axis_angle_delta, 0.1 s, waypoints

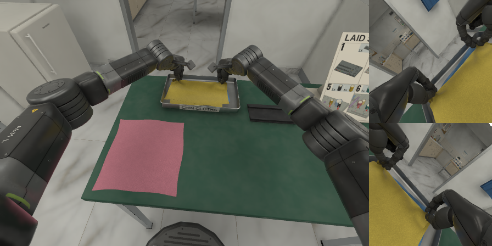R 712 -93 50, 17 0 -99, 95 26 16, 0, tips 16 41 123, 23 56 125, 7 55 125, -10 43 56, -22 42 51. L 717 97 51, 17 0 -99, -95 26 -16, 0, tips 14 -42 124, 24 -46 124, 6 -50 125, -11 -43 56, -22 -42 51. Base. Head 6 49. Camera 96 8 516, 62 6 -78, 10 -100 0

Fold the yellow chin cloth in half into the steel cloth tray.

right position: 0.2 0.0 -0.3; rotation: -0.40 -0.83 -0.39 0.1; thumb: 0.4 3.0 -1.6; index: -0.2 -1.6 -0.7; middle: -0.3 -1.5 -0.8; ring: -0.1 0.0 0.1; little: 0.1 -0.1 0.1
left position: 0.1 0.0 -0.2; rotation: 0.14 -0.99 -0.05 0.1; thumb: 0.6 -3.4 -1.9; index: -0.6 1.5 -0.8; middle: -0.2 1.6 -1.0; ring: 0.0 0.0 0.0; little: 0.1 0.1 0.1
base: 0.0 0.1 0.0
head: 0.1 -0.1
